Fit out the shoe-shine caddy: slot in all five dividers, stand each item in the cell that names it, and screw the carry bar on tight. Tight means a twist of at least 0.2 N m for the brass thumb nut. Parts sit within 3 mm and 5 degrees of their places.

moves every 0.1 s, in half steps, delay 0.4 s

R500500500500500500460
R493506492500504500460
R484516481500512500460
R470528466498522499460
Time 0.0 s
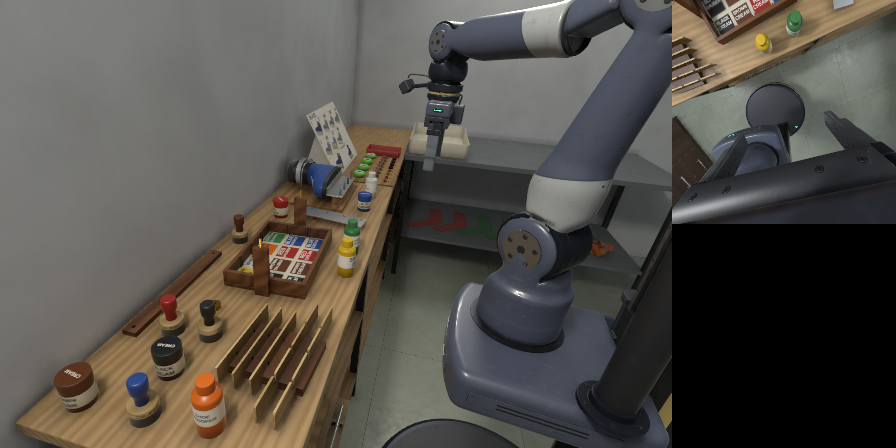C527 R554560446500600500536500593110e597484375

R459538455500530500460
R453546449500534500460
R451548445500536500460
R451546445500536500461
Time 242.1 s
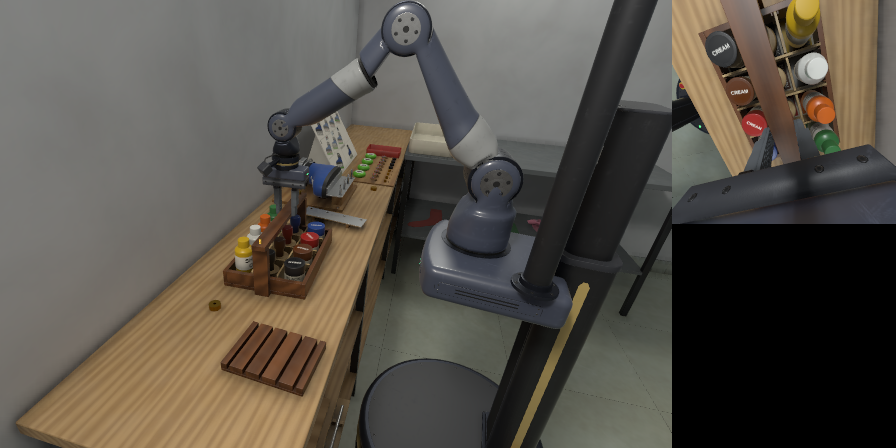C527 R471609476500600500402500521031e535497463

hold
hold
R496476492
R489456477
R472452450502502501500
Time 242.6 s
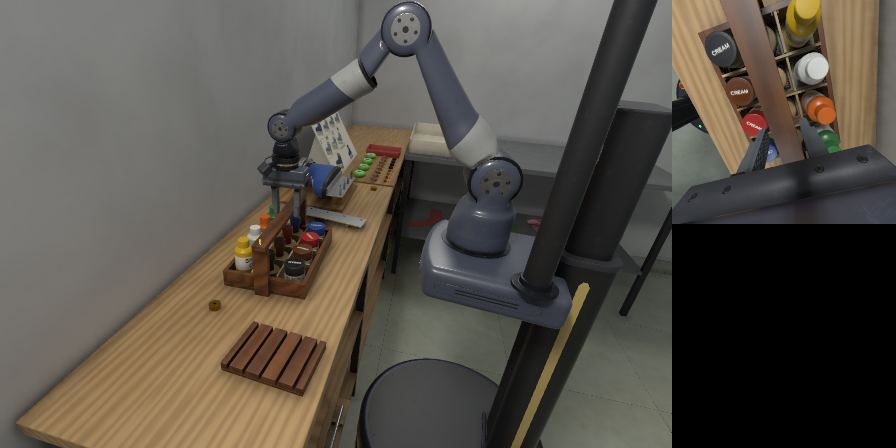C527 R471609476500600500402500521044e535497463

R458466425
R448482408500502500500
R446494404
R446502404
R445506405499502502500
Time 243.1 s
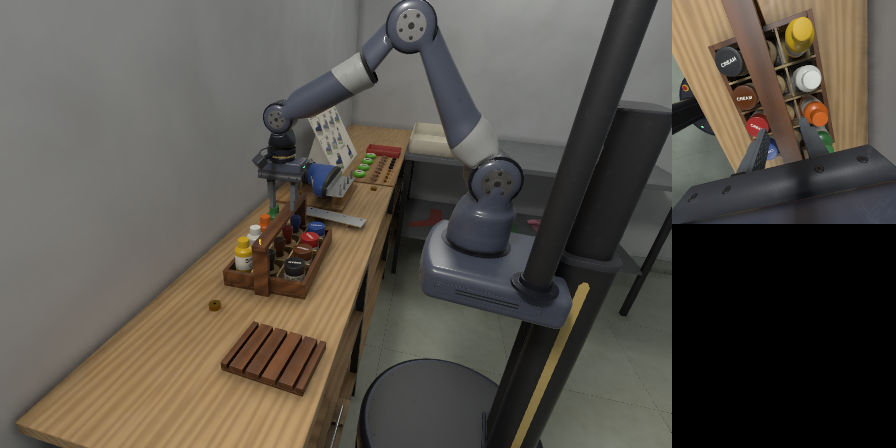C527 R468602471500600500402500522044e536495459

R445510405
R447514407500502500500
R448520405500502500500
R449530411
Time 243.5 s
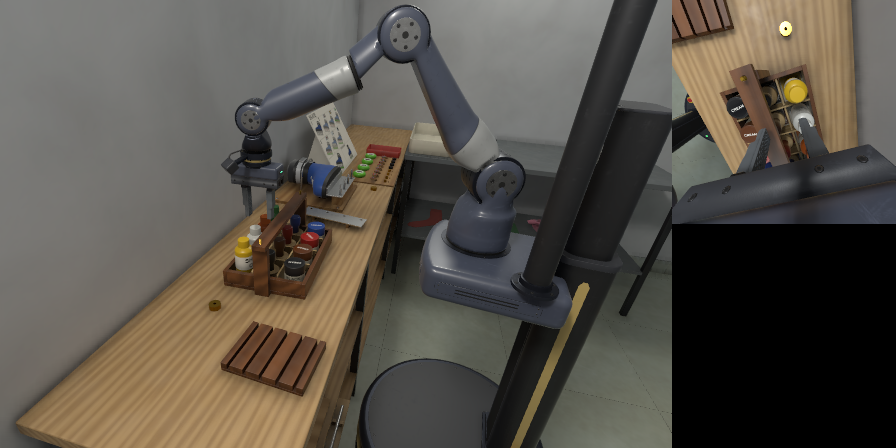C527 R456600450500600500403500523044e530500450

R460554429
R472576450499502502500
R487588473
R498586493
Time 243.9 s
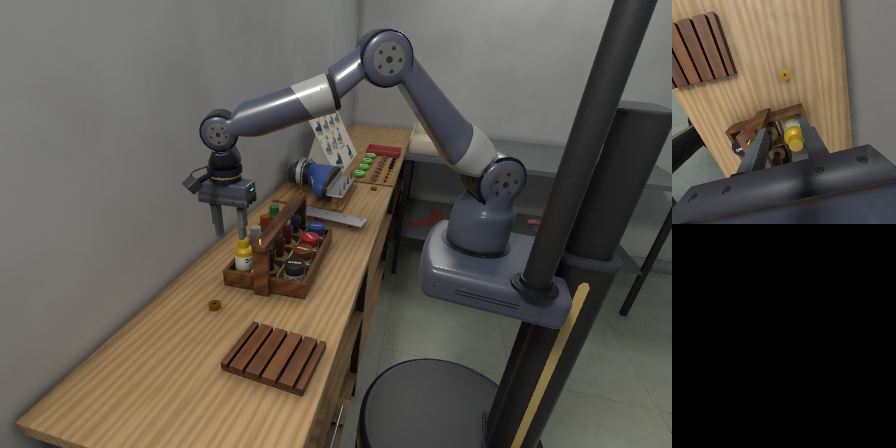C527 R444604429500600501403500525044e521511440

R503564502
R503538502
R502520501
R502510501
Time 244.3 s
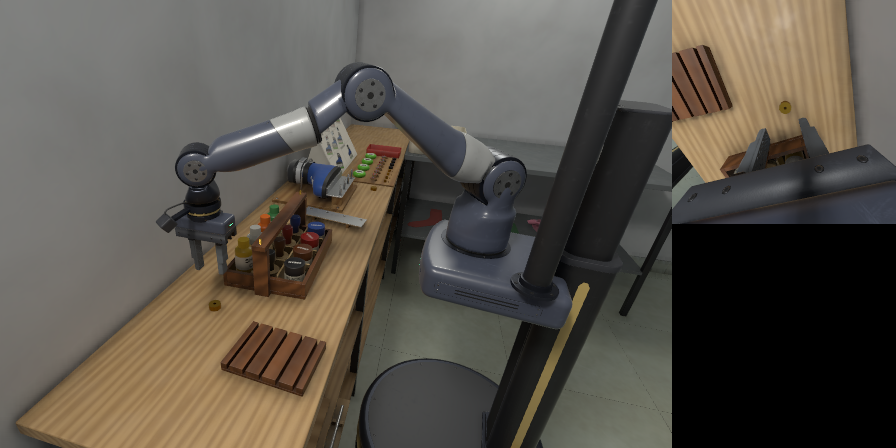C527 R437619417500600501403500526044e512525433

hold
hold
hold
hold
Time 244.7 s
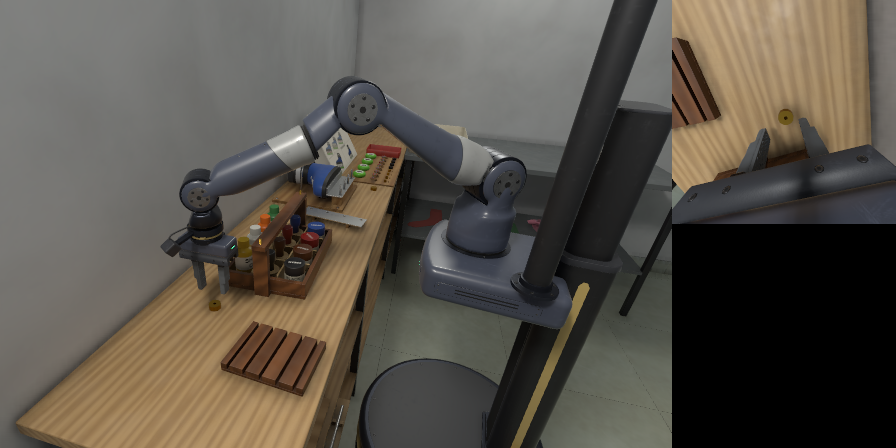C527 R437629417500600500403500526044e510530433

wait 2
R502514501
R500532503
R499542504
R499540504
R502532501
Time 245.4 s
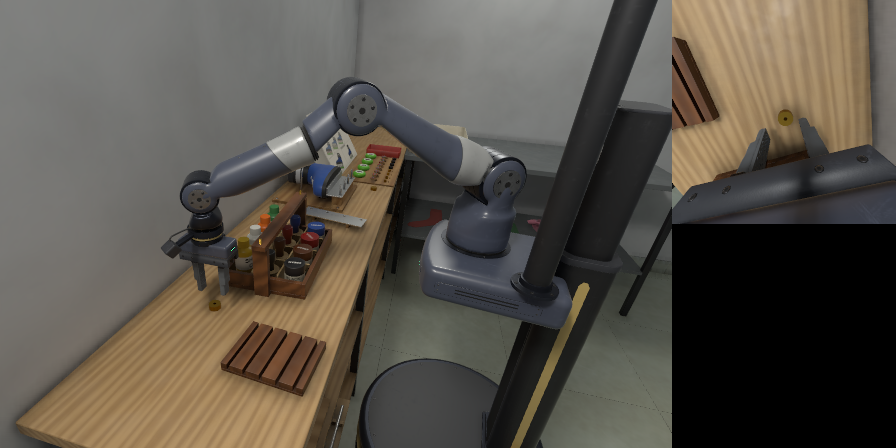C527 R437630417500600500403500526044e510530433

R502518501
R502510501
R502504501
hold
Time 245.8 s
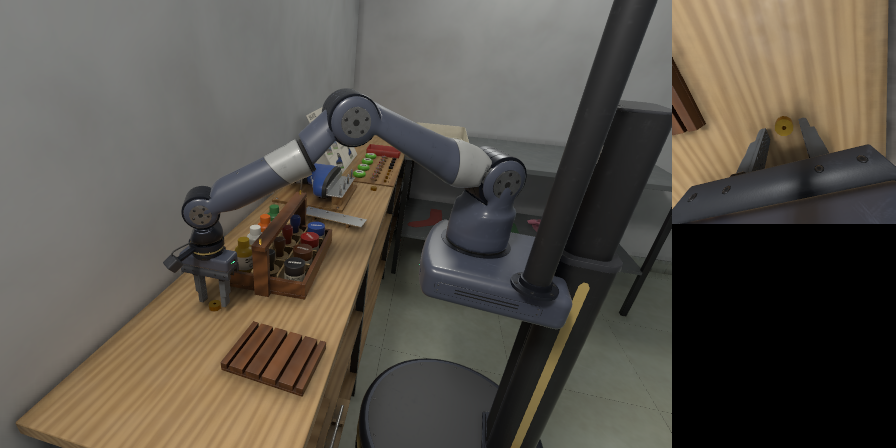C527 R437639418500600500403500526044e508536433

R503498500500500500460
R503498500500498500460
R502498501500498500460
R502498501500500500467
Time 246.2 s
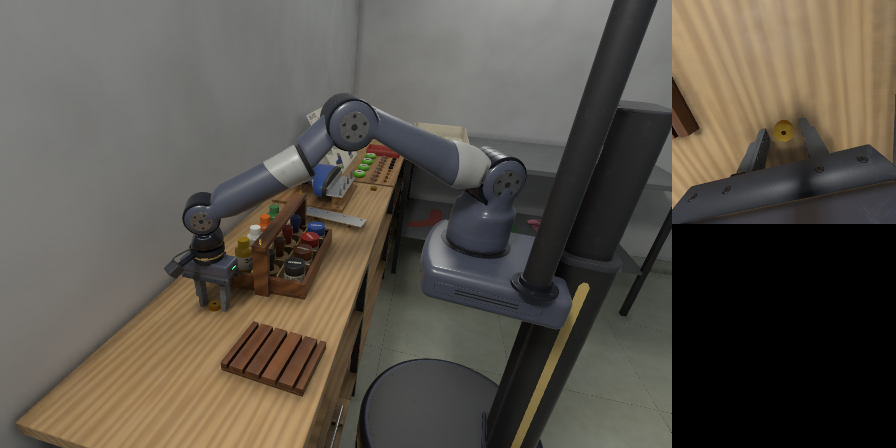C527 R436641418500600500403500526044e507538433

hold
hold
hold
hold
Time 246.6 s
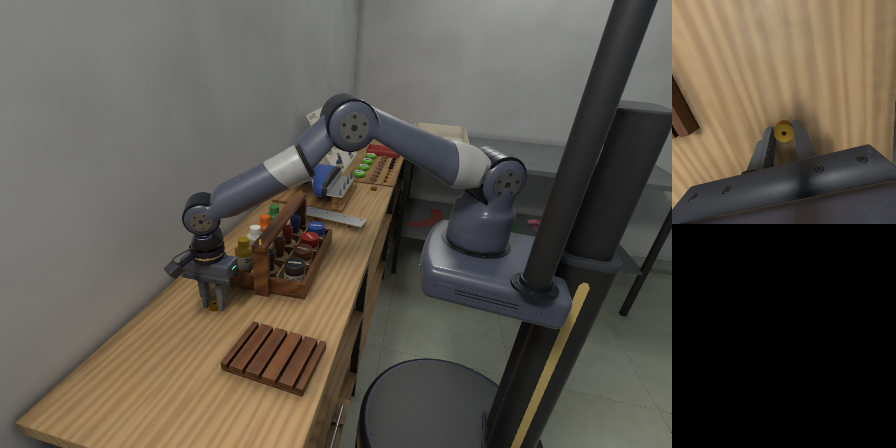C527 R436642418500600500403500525026e507538433

R502478501
R503454502
R503426502
R509410504
R519404511
R535408520
R547412527
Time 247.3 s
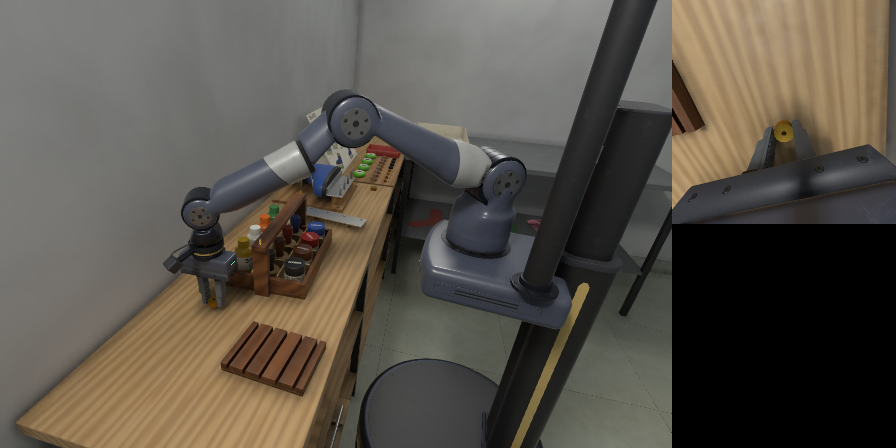C527 R436637418500600500403500525026e508535433

R556418531
R561426535
R564430534
R558442533
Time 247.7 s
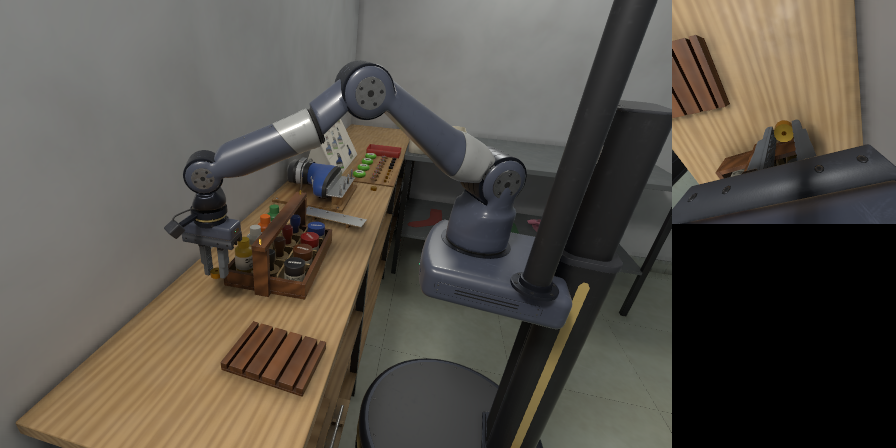C527 R440618420500600500403500525026e515521435

R550456529
R537474520
R525488513
R512498507
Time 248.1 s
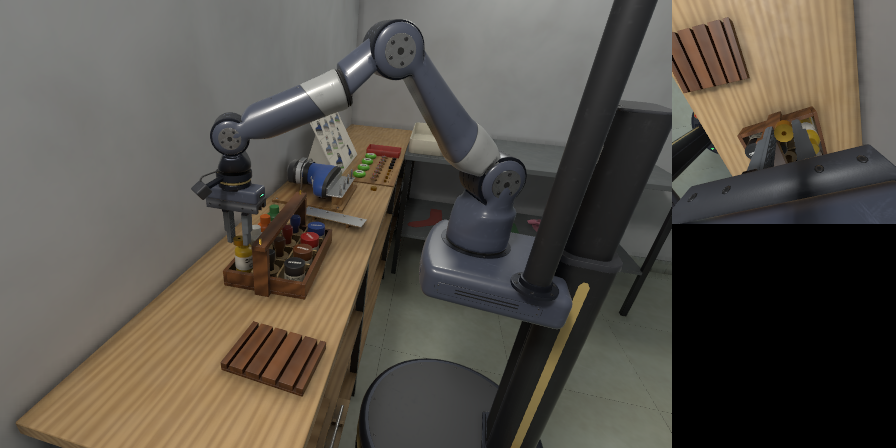C527 R453602427500600500403500525026e527504440

R505502504
R502504501
hold
hold
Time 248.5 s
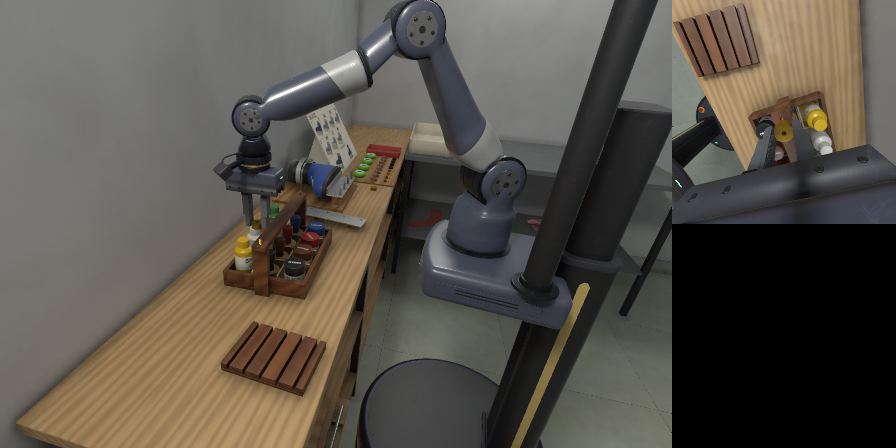C527 R461595431500600500403500525026e535497442

hold
hold
hold
hold
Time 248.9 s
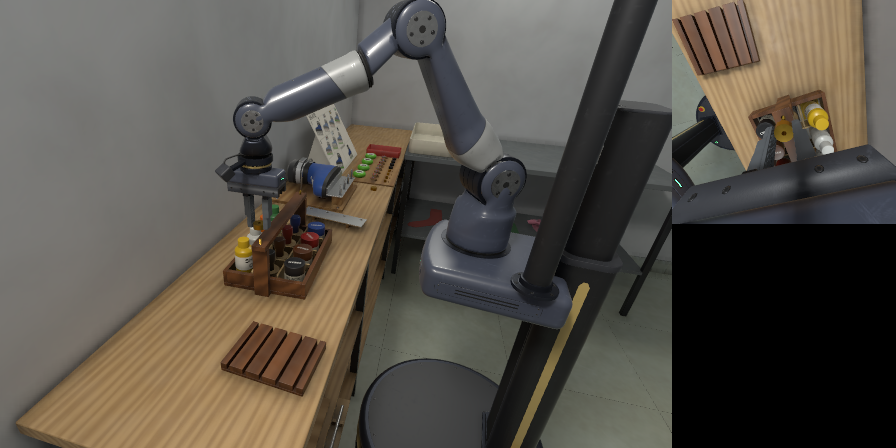C527 R461596432500600500403500525026e535497442

R503500502
R503504502
R503508500
R503510500
R503510500
R503510500499502502500
R503510500
R503508502
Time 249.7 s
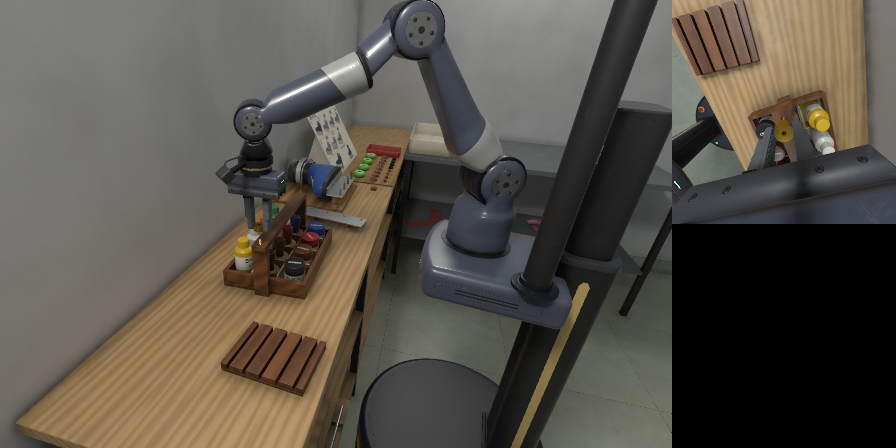C527 R461598432500600500403500525026e534497442

R502508501
R502510501
R502510501
R503508502
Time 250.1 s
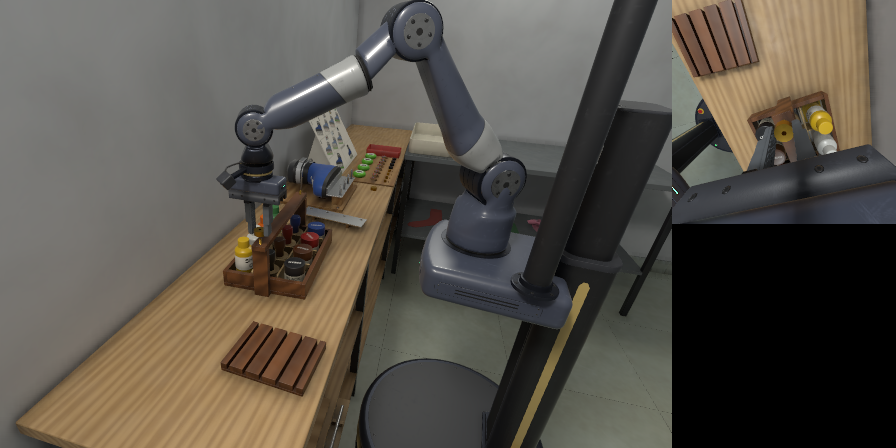C527 R461600431500600500403500526026e533498442

R503508502
R502510501
R503512500
R503510500
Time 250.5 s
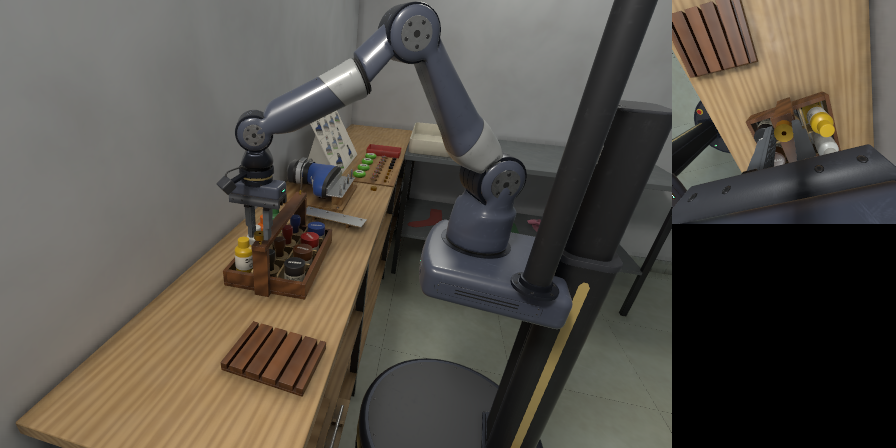C527 R461603431500600500403500526026e532499442

R504506501
hold
R503498500
hold
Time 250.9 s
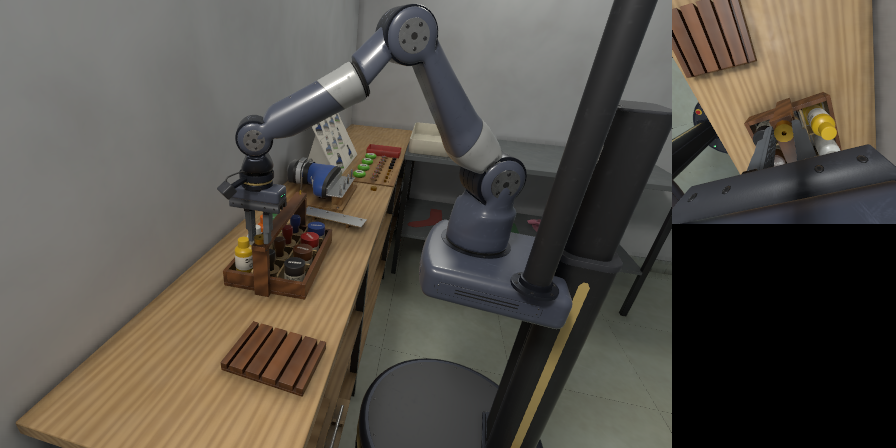C527 R461605431500600500403500526026e531499442

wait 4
R504498501498544499500
R504498501498588499500
R504498501500608500500
R504498501500608500500
R504498501500608500500
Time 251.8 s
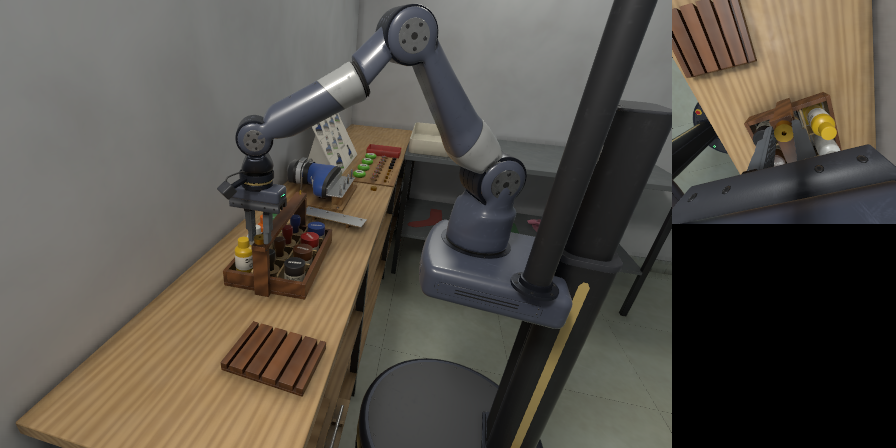C527 R461605431500600500404500529025e531499442

R504498501500608500500
R504498501500610500500
R503498500500608500500
R503498500500606500500
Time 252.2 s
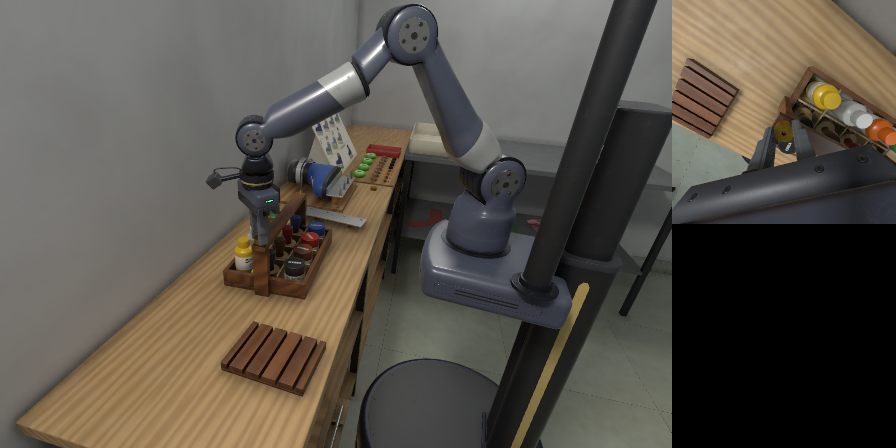C527 R461605431499600500452500588025e531499442

R503498500500608500500
R503498500500608500500
R503498500500608500500
R503498500500608500500
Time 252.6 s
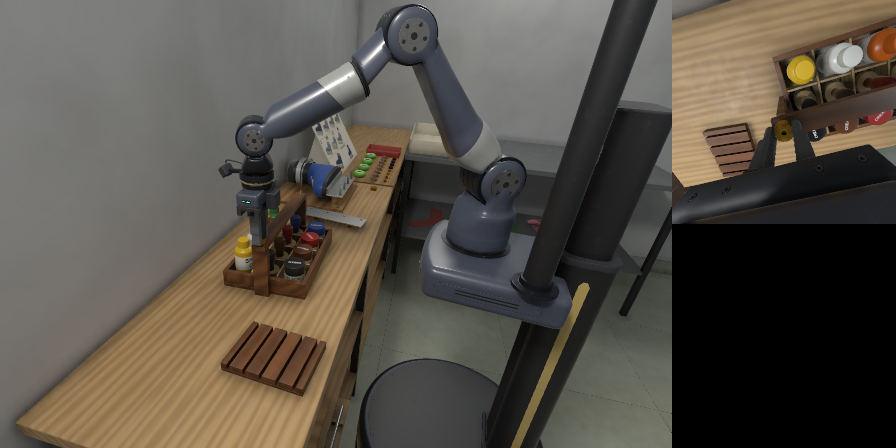C527 R461605432500600500531500595024e531500442

R503500500500606500500
R503500500500608500500
R503500500500608500500
R503500500500606500500
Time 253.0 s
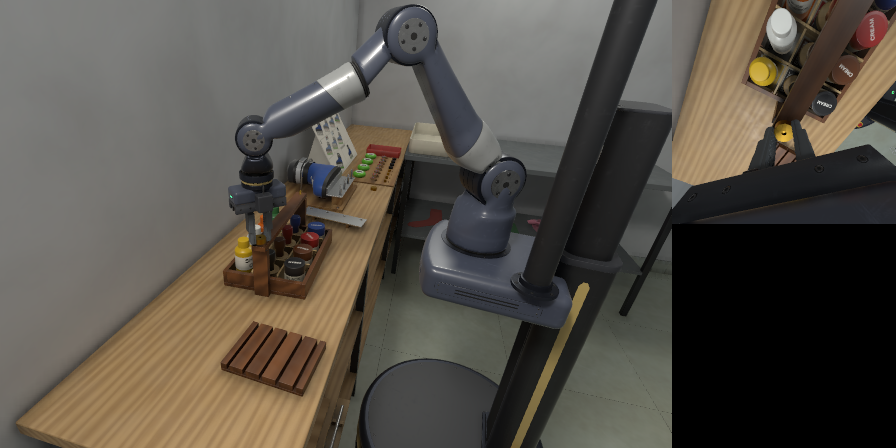C527 R461605432500600500590500543024e531500442

R503500500500606500500
R503500500500608500500
R503500500500602500500
R503500500500564500500
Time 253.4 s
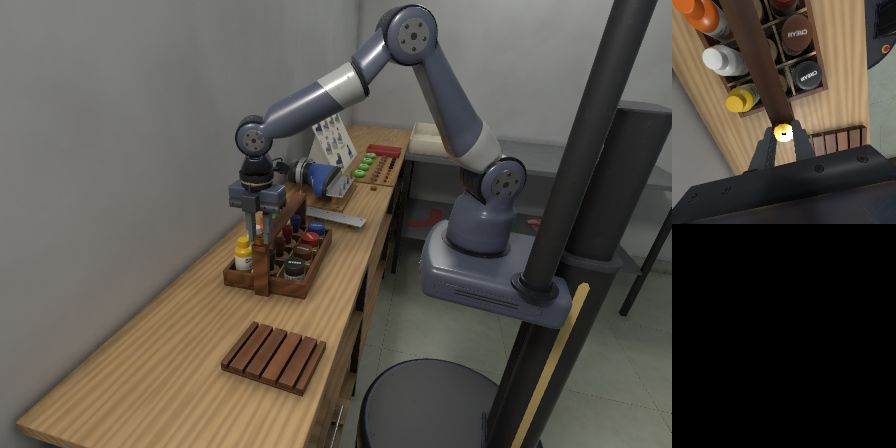C527 R461605432500600500594500466024e531500442

hold
hold
R503500500500500500500
hold
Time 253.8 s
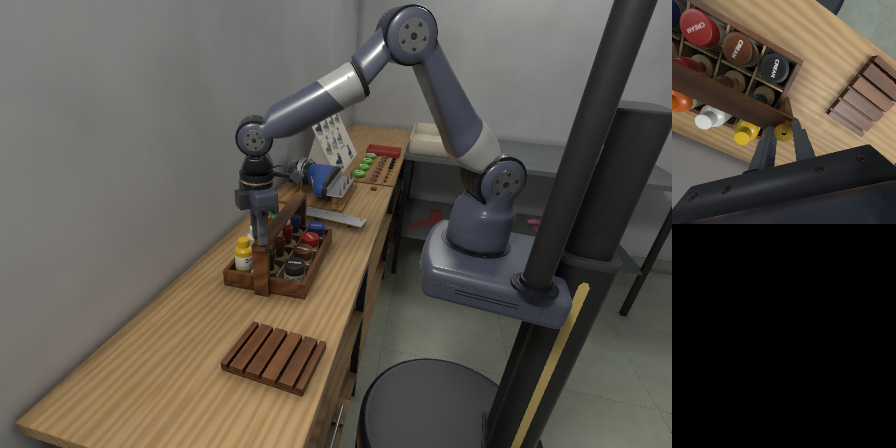C527 R461605432500600499546500411024e531500442

R502498501
hold
hold
hold
R502498501500500500511
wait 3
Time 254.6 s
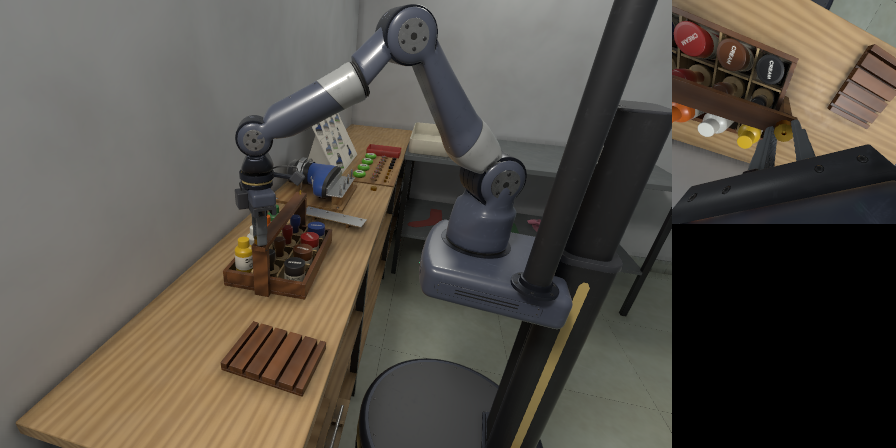C527 R461605432500600499542499409024e531500442

R502498501500496500500
R504500501500464500500
R504500501500424500500
R503498500500402500500
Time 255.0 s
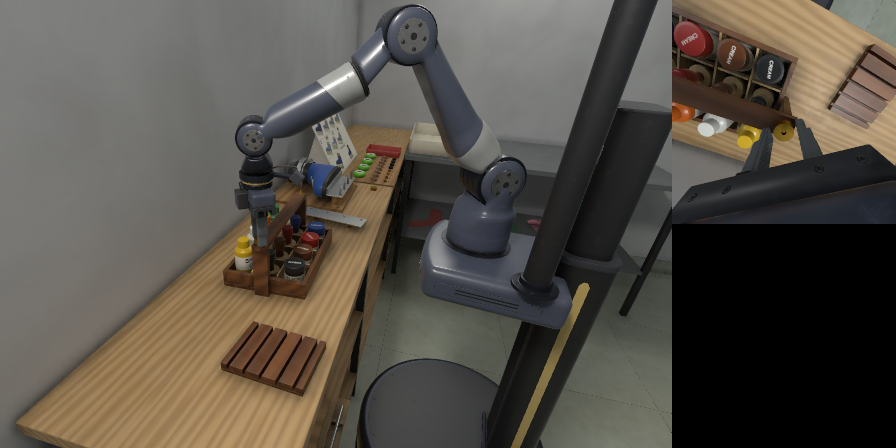C527 R461605431500600499542499409035e531500442

R502498501500396500500
R502500501500394500500
R503500502499394502500
R502498501497394500500
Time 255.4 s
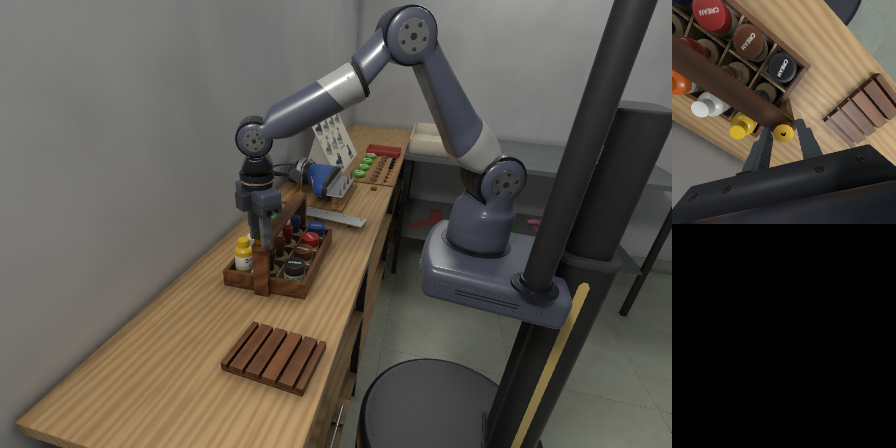C527 R461605431500600500572500430035e531500442

R502498501498394499500
R502500501500396500500
R503498502500396500500
R503498502500396500500
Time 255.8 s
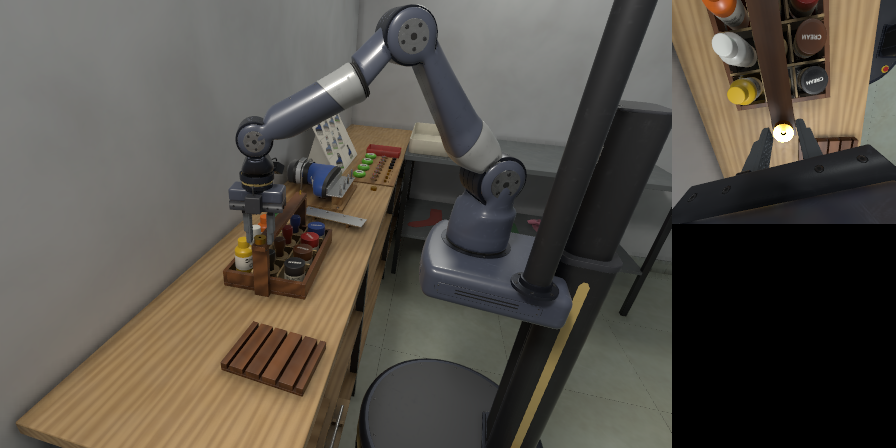C527 R461606431500600500600500502035e531500442

R502498501500396500500
R503500500500394500500
R503500500500396500500
R503498502498394499500
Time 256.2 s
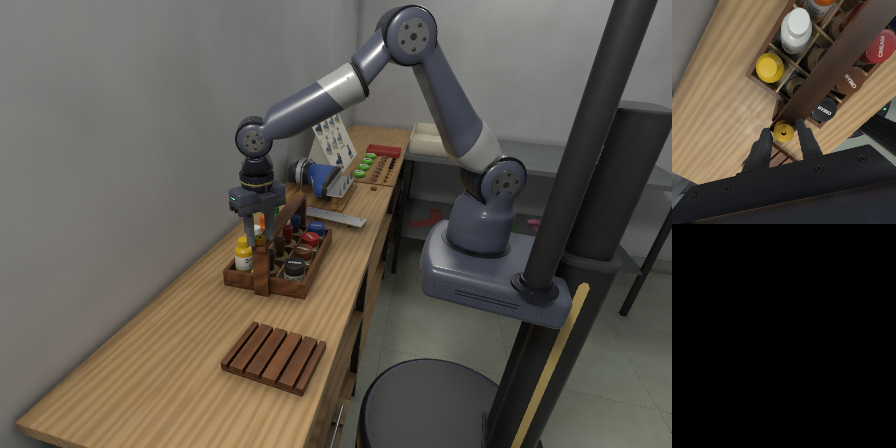C527 R461605431500600500569500572035e531500442

R503498502498394499500
R502498501499396502500
R502500501499396502500
R502498501500394500500
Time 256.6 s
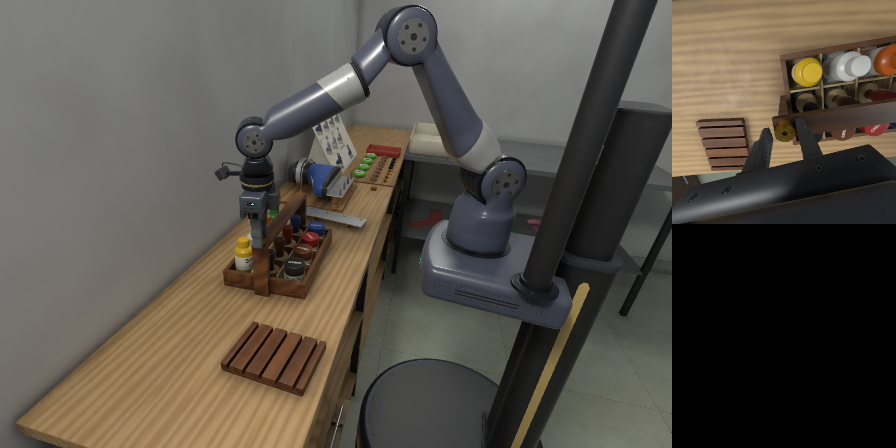C527 R461606431500600500498500600035e531500442

R502498501500396500500
R502498501500396500500
R503500502500394500500
R503500502500394500500
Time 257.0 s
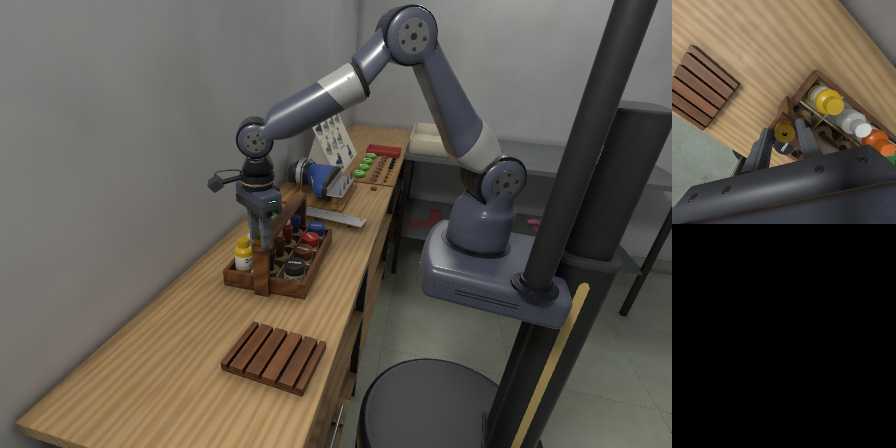C527 R461606431500600500428500569035e531500442

R502498501500396500500
R502498501500396500500
R502498501498394499500
R503500502498394499500
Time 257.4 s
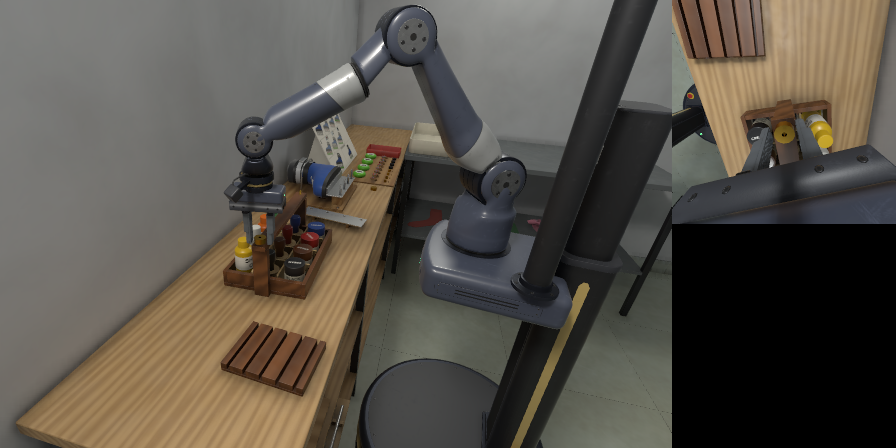C527 R461606431500600500400500497035e531500442

R502500501499398502500
R503498500499430502500
R503498500500472500500
R503498502
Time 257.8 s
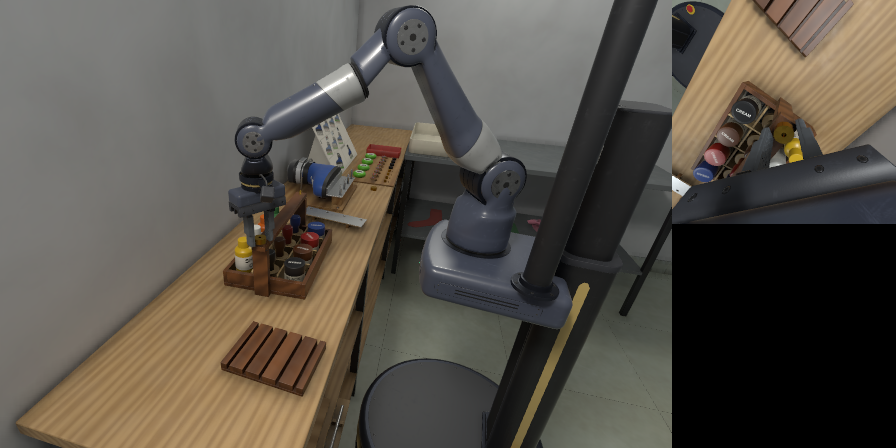C527 R461606431501600500431500428035e531500442

R503498502500502500465
hold
R502498501
hold
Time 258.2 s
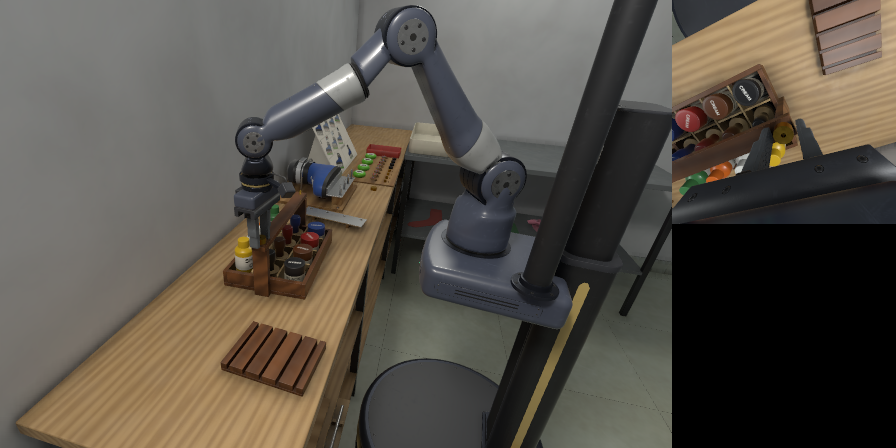C527 R461606431500600500466500406035e531500442

R502498501499502502500
R502498501499534502500
R502498501500576500500
R502498501500600500500
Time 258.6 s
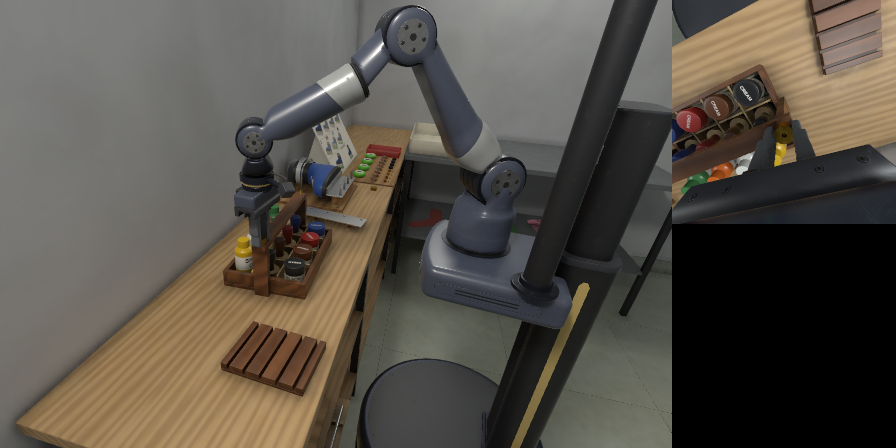C527 R461606431500600500465500406025e531500442

R502498501500606500500
R502498501500606500500
R502498501500606500500
R503498502500604500500
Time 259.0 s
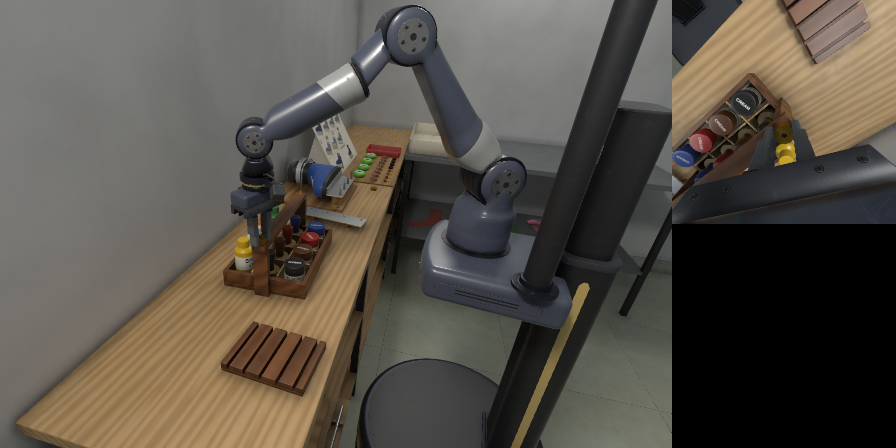C527 R461606431500600500434500425024e531500442

R503498502500604500500
R503498502501604498500
R503498502501606498500
R503498502501604498500
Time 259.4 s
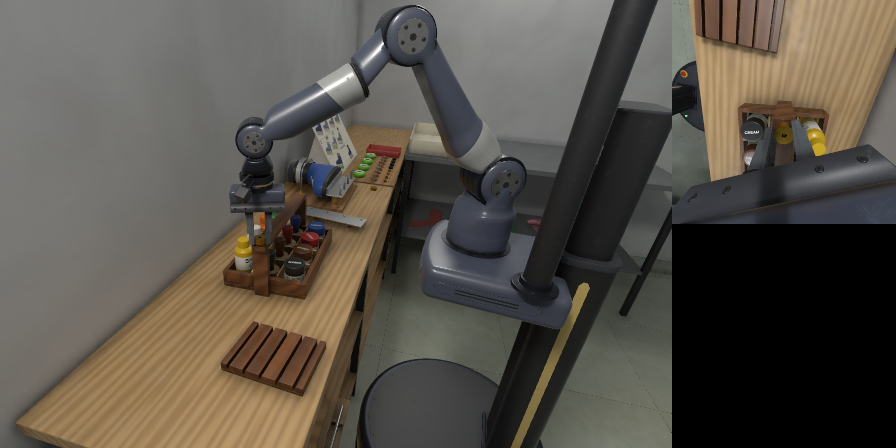C527 R461606431500600499400500495024e531500442

R506498502501606498500
R506498502501604498500
R506498502501604498500
R506498502501606498500
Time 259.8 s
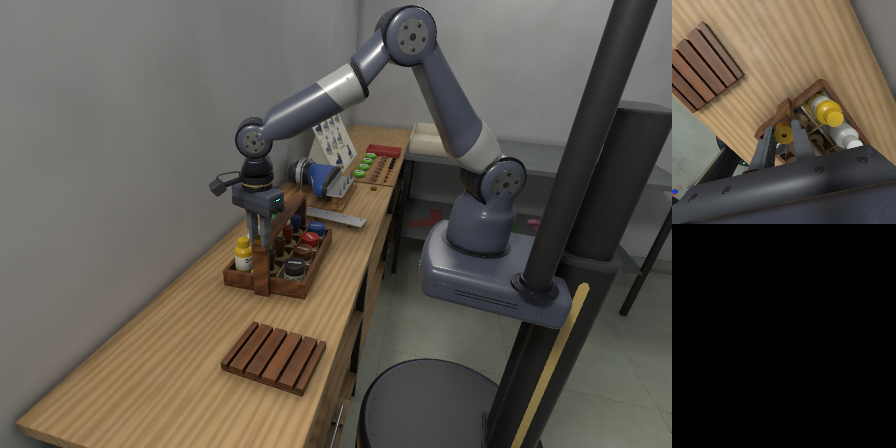C527 R461606431500600499425500567024e531500442

R507498500501606498500
R506498499501604498500
R506498499501606498500
R506498499501606498500
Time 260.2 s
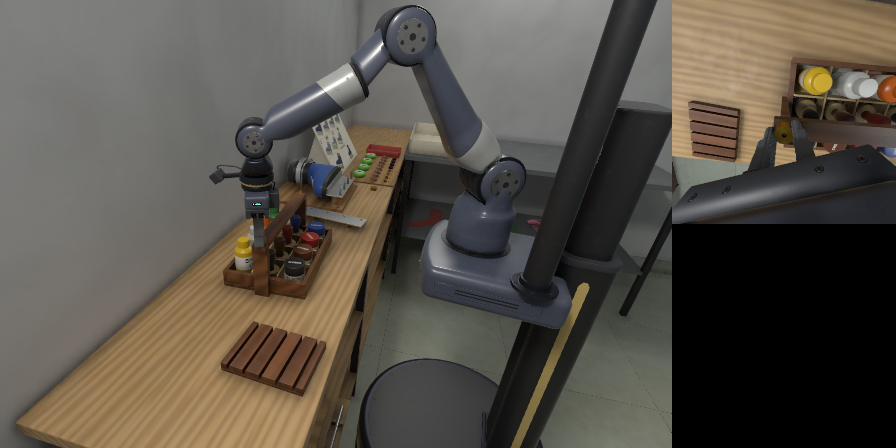C527 R461606432499600499494500600024e531500442

R506498499501606498500
R506498499501606498500
R504498498500604500500
R504498498500604500500
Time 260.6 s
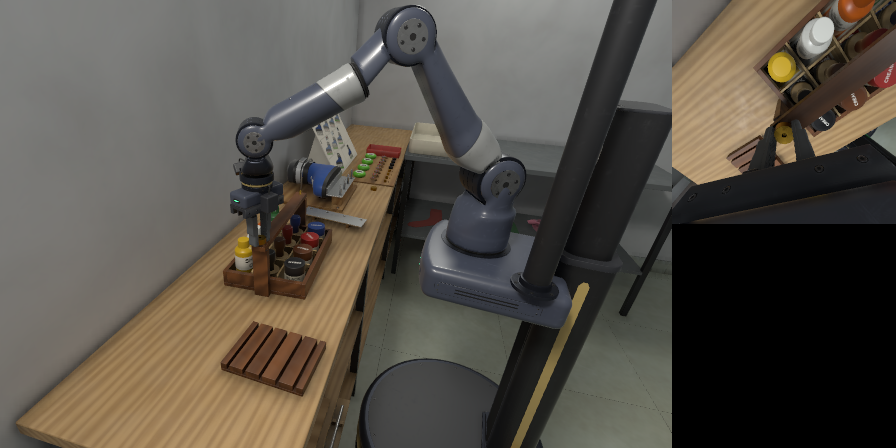C527 R461606432499600500567501575024e531500442

R504498498498604499500
R504498498500604500500
R502498497500606500500
R502496497500606500500
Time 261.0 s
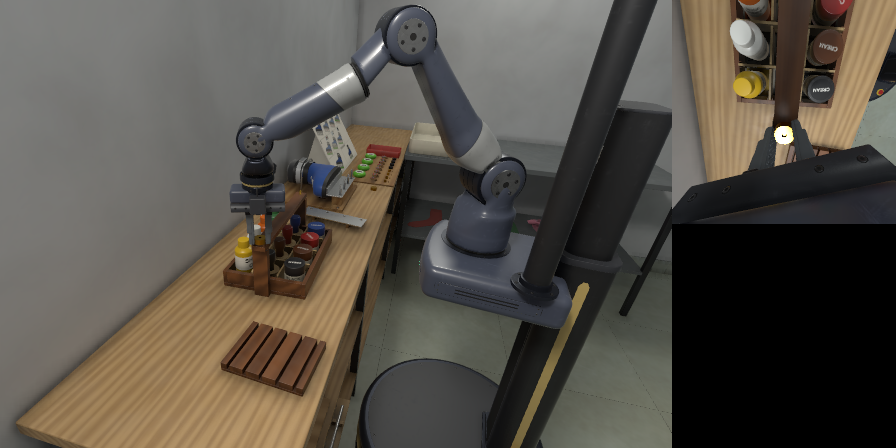C527 R461606432499600500600501505024e531500442

R502496497500602500500
R501496498500570500500
R501496498500528500500
hold
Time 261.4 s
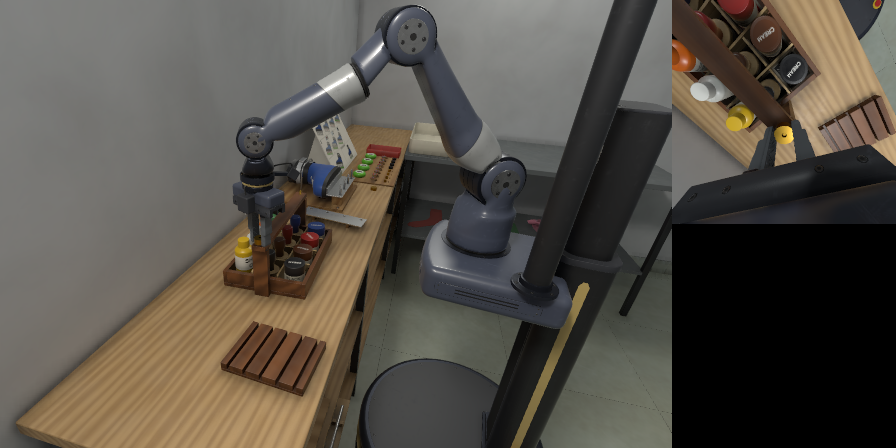C527 R461606432500600500574500433024e531500442

hold
R501496498500500500511
hold
hold
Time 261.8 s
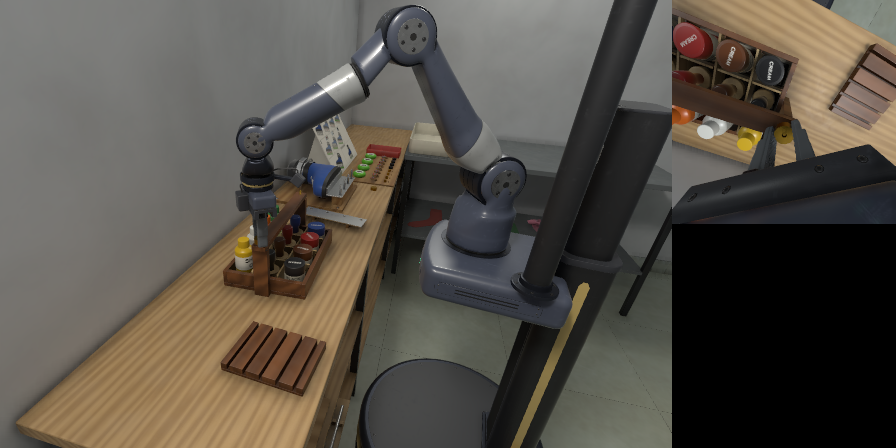C527 R461606432500600500541500409024e531500442

hold
R502500501500482500500
R502500501500442500500
R502498501498410499500
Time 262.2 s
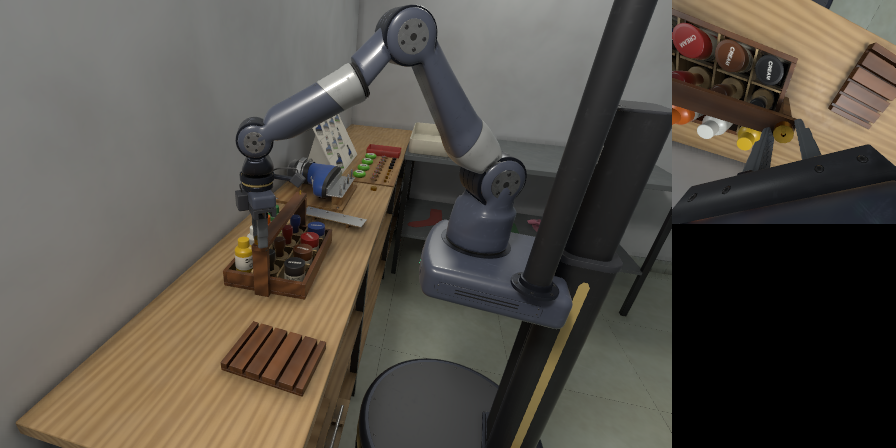C527 R461606431500600500540500409035e531500442

R503498502498398499500
R503498502499394502500
R502498501499396502500
R502498501500396500500
